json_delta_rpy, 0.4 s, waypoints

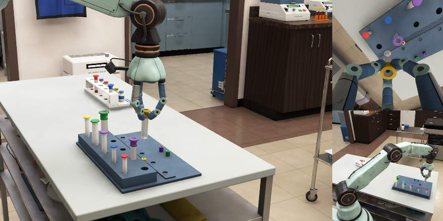R 491 -428 174, -2 1 -100, 88 48 -1, 12, tips 0 -13 146, 13 7 146, -12 7 146. Base. Camera 1 -1417 540, 46 83 -31, 88 -48 2

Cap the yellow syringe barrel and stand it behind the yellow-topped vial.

{"arm": {"position": {"x": 6.0, "y": 14.1, "z": 4.0}, "rotation": {"roll": -0.2, "pitch": -0.7, "yaw": -17.3}, "grip": 0.00, "thumb": {"thumb_x": 0.0, "thumb_y": 13.6, "thumb_z": -6.9}, "index": {"index_x": -17.6, "index_y": -9.2, "index_z": -10.8}, "middle": {"middle_x": 17.0, "middle_y": -10.9, "middle_z": -10.9}}, "base": {"forward": 0.1, "left": 0.0, "turn_left": 0.0}}
